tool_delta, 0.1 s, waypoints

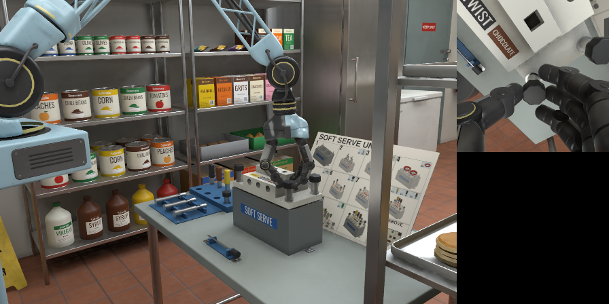R 147 323 1010, 5 100 -3, 100 -5 -6, 25, tips 0 -23 176, 30 15 176, 0 25 179, -30 15 176. Base. Camera 527, -1 23 97, 100 3 0

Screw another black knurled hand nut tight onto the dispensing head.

R500503500501497551485t500515495i500500500m500488496r500500500 B501500500
